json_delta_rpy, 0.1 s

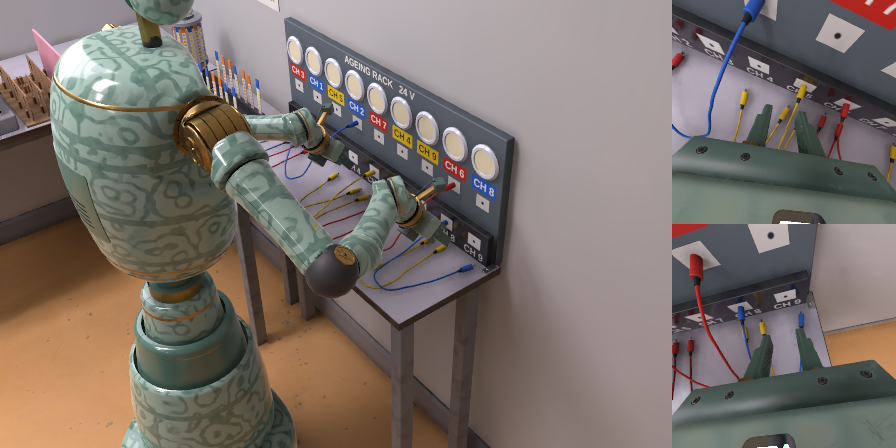R 485 -367 110, 64 -1 -77, -1 -100 0, 33. L 501 15 108, 63 12 -77, 19 -98 0, 33. Base. Camera -422 -1339 1149, 44 67 -60, 81 -58 -5

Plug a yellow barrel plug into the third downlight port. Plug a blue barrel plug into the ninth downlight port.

{"right": {"position": {"x": 6.9, "y": -7.8, "z": -7.9}}, "left": {"position": {"x": 0.3, "y": 14.6, "z": -6.6}, "rotation": {"roll": -0.2, "pitch": -0.2, "yaw": 2.3}}}
